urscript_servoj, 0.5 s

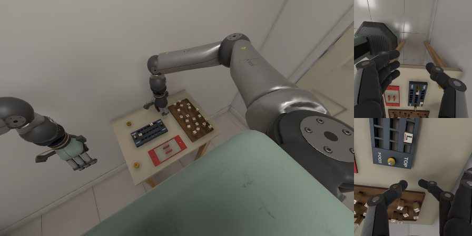R joints 86 35 -105 89 -70 -4 129, 564 -199 880, 5 3 -100, 97 25 5, 20, tips 0 -20 144, 23 98 133, 0 18 146, -23 101 131. L joints 103 40 -115 114 -71 2 -19, 471 200 947, 0 0 -100, 100 0 0, 52, tips 0 35 145, 23 -34 147, 0 -34 147, -23 -34 147. Torso joints 788. Base. Head -31 56. Camera 117 -37 1503, 48 -29 -83, -52 -85 0
servoj([1.5057, 0.6144, -1.8281, 1.5570, -1.2244, -0.0757, 2.2526]) # right
rq_move(214) # right
set_thumb([0.000, -0.020, 0.144]) # right
set_index([0.023, 0.098, 0.133]) # right
set_middle([0.000, 0.018, 0.146]) # right
set_ring([-0.023, 0.101, 0.131]) # right
servoj([1.7925, 0.7044, -2.0140, 1.9872, -1.2316, 0.0364, -0.3237]) # left
rq_move(150) # left
set_thumb([0.000, 0.035, 0.145]) # left
set_index([0.023, -0.034, 0.147]) # left
set_middle([0.000, -0.034, 0.147]) # left
set_ring([-0.023, -0.034, 0.147]) # left
set_torso([0.788])
set_base([0.000, 0.000, 0.0000])
set_head([-0.5478, 0.9725])

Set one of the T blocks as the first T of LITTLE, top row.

servoj([1.5378, 0.7362, -1.9285, 1.3618, -1.1340, 0.0572, 1.5696]) # right
rq_move(213) # right
set_thumb([0.000, -0.020, 0.145]) # right
set_index([0.023, 0.103, 0.129]) # right
set_ring([-0.023, 0.102, 0.130]) # right
servoj([1.7887, 0.7041, -2.0159, 1.9848, -1.2285, 0.0325, -0.3257]) # left
rq_move(151) # left
set_index([0.023, -0.034, 0.146]) # left
set_middle([0.000, -0.034, 0.146]) # left
set_ring([-0.023, -0.034, 0.146]) # left
set_torso([0.791])
set_base([0.000, 0.000, 0.0003])
